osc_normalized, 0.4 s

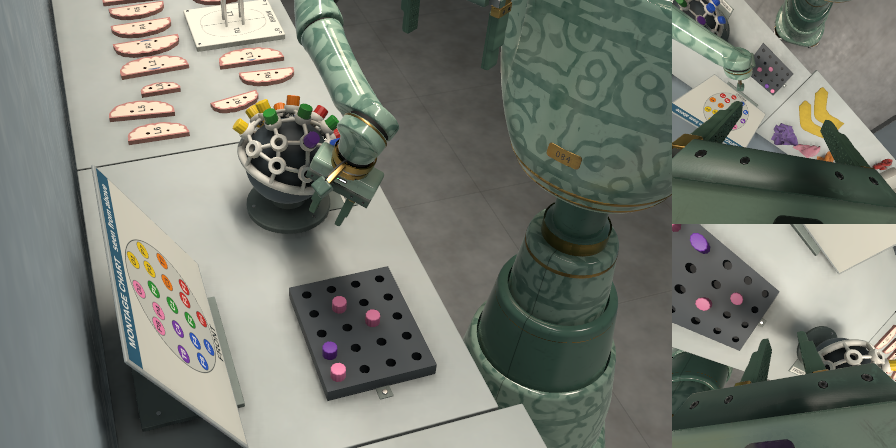R 396 -275 995, 8 -30 -95, 35 -89 31, 37. L 405 -74 1413, 0 0 -100, 0 100 0, 110. Base. Camera 1180 427 1959, -55 -48 -69, -67 74 2

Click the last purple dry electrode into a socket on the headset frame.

[0.395, 0.391, -0.282, 0.349, -0.133, 0.014, 0.32, 0.000, 0.000, 0.000, 0.000, 0.000, 0.000, -1.00, 0.000, 0.000, 0.000]
